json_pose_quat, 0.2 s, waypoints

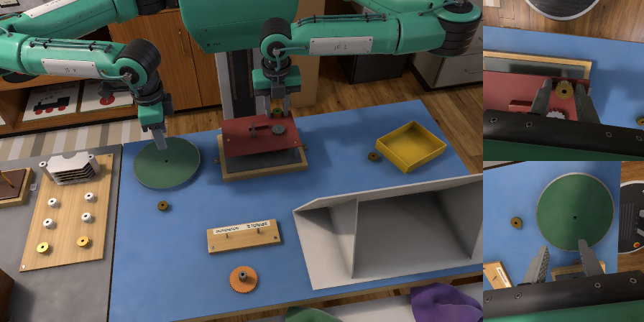R 476 -235 136, -1 -1 -100, -100 -3 1, 44. L 399 53 98, 0 1 -100, 5 100 1, 34. Base. Camera 1145 -76 784, -65 2 -76, 12 99 -7
{"right": {"position": [0.476, -0.235, 0.136], "rotation": [0.006, 0.716, -0.698, 0.000], "gripper": 0.044}, "left": {"position": [0.399, 0.053, 0.098], "rotation": [0.001, -0.027, -1.000, -0.004], "gripper": 0.034}, "base": [0.000, 0.000, 0.000]}

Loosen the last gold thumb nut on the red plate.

{"left": {"position": [0.399, 0.054, 0.099], "rotation": [0.000, -0.281, -0.960, -0.004]}}
